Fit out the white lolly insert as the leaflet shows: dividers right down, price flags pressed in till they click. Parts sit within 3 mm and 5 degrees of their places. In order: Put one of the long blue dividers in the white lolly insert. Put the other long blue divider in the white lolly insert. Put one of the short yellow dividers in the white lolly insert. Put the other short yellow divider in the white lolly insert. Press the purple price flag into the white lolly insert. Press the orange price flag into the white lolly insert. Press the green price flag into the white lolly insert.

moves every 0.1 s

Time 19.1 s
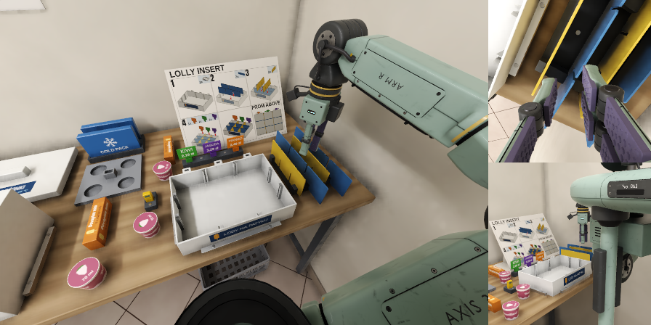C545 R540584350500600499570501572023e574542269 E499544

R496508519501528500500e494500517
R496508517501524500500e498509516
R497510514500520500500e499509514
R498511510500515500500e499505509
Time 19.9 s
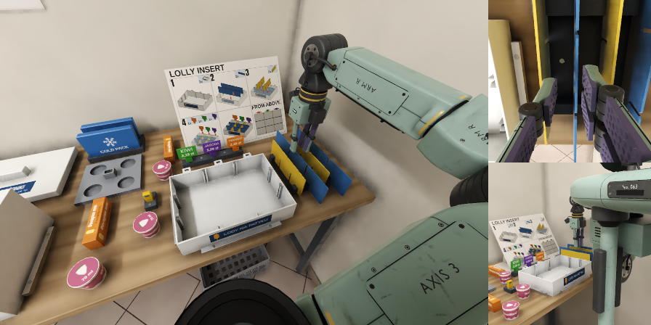C545 R538591359500600500594500534023e572544277 E499544

hold
R504506501
R506513501
R505520501
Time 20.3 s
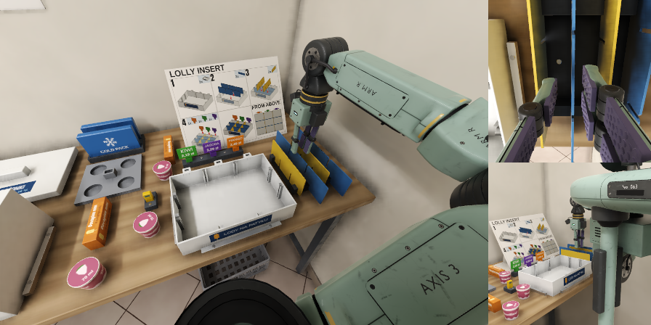C545 R539592360500600500594500534023e573545277 E499544

R502522500500500500476
R501519500
R501514500
R500507500
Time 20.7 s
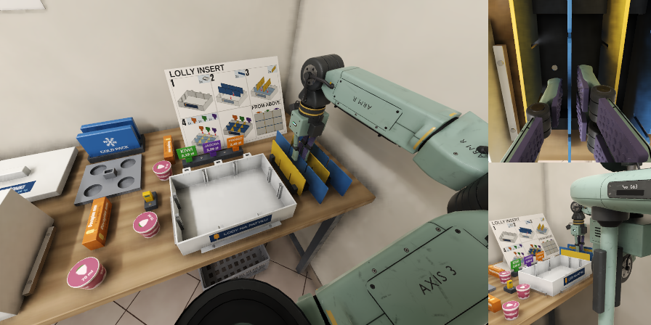C545 R540600360500600500594500534013e575549277 E499544

hold
R500500500
hold
R500498500
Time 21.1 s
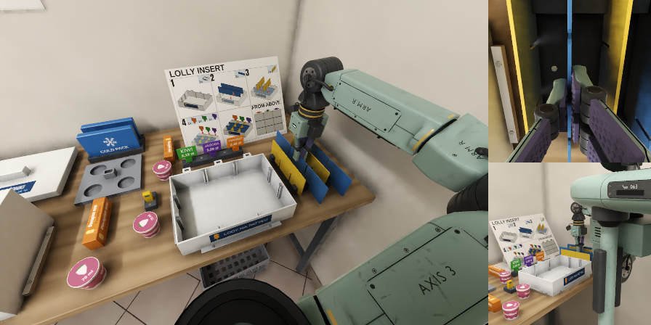C545 R540602360500600500594500534002e575549277 E499544

R500489500
R500478500
R500465500
R498457499500498500500
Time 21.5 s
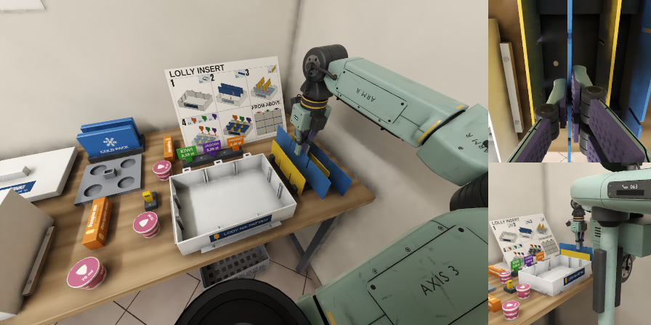C545 R540593360500600500594500534002e573545276 E499544

R491455496500493500500
R482461493500486499500
R472477489499478499500
R466492486499473500500
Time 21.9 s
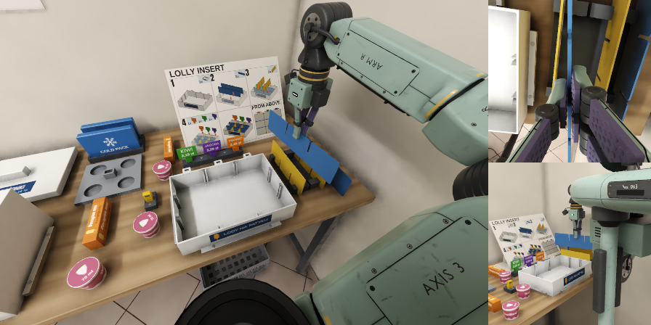C545 R533578357500600500586499551002e570539277 E499544

R462500484500470501500
R462501484500469501500
R462501484500469500500
R463500484499470500500
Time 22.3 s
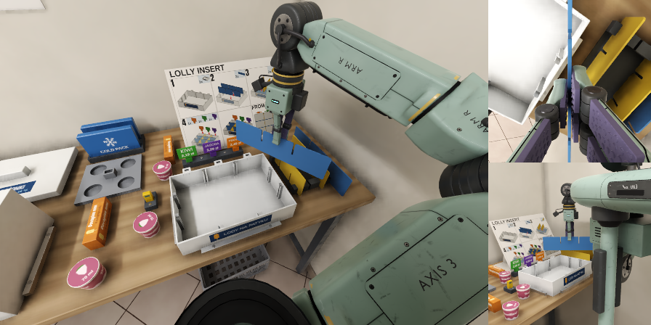C545 R517578350500600501556499583002e569541281 E499544

R462500484499470500500
R463500485500471501500
R462501484500470501500
R462501484500470500500
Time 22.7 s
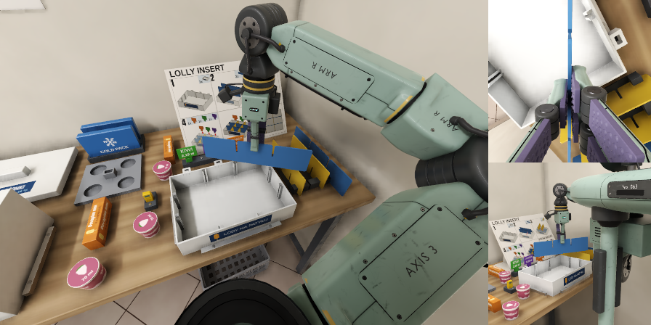C545 R501578344500600500516500599002e567544287 E499544

R463500484499471500500
R464501484499471500500
R469504487500475501500
R476509490500481501500
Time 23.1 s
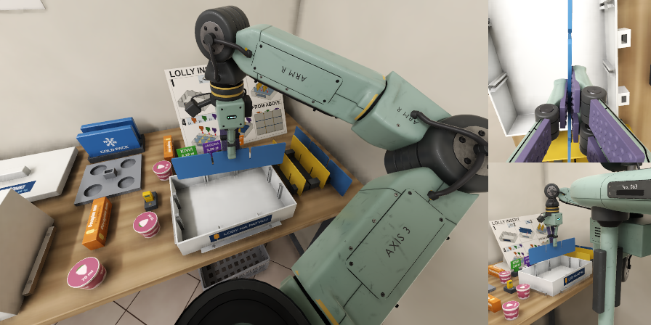C545 R487579337500600500476500597002e562546296 E499544

R485514494500489501500
R495516498500496500500
R500511500
hold
